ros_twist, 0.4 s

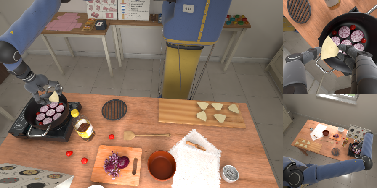R 722 -783 237, -15 12 -98, 78 -59 -19, 51, tips 0 -38 176, 15 35 178, -15 35 177. Base. Camera 1222 -150 970, -63 -13 -77, -17 98 -3

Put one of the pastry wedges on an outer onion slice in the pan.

twist: {linear: {x: 0.011, y: -0.008, z: -0.004}, angular: {x: 0.00, y: 0.00, z: -0.04}}
gripper: {position: 0.036}
thumb: {thumb_x: 0.000, thumb_y: 0.000, thumb_z: 0.000}
index: {index_x: 0.000, index_y: 0.000, index_z: 0.000}
middle: {middle_x: 0.000, middle_y: 0.000, middle_z: 0.000}
cmd_vel: {linear: {x: 0.000, y: 0.000}, angular: {z: 0.000}}
